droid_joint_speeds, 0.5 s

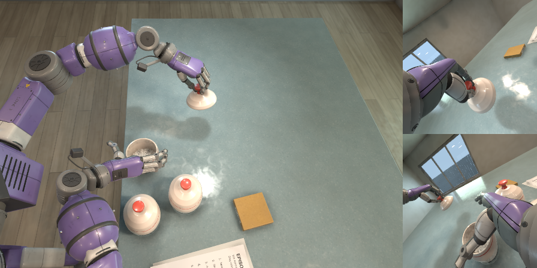R joints 118 -13 -95 106 -161 82 -14, 402 320 142, 22 87 -45, 97 -25 -1, 96, tips 15 -36 106, 21 130 107, 4 130 108, -13 131 105. L joints -39 105 76 64 129 -52 -49, 594 499 181, 35 -9 -93, -84 41 -35, 6, tips 15 -38 122, 22 -60 125, 4 -58 125, -12 -55 122. Torso joints 401. Camera 509 -81 862, 10 51 -85, 99 -9 6

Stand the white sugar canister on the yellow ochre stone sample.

[-0.02, -0.07, -0.28, -0.09, -0.11, -0.10, 0.26, 0.00, 0.000, 0.012, 0.012, 0.000, -0.023, 0.019, 0.000, -0.023, 0.018, 0.000, -0.023, 0.018, -0.02, 0.00, -0.01, 0.00, 0.01, 0.02, -0.01, 1.00, 0.000, 0.000, 0.000, 0.000, 0.000, 0.000, 0.000, 0.000, 0.000, 0.000, 0.000, 0.000, 0.007]
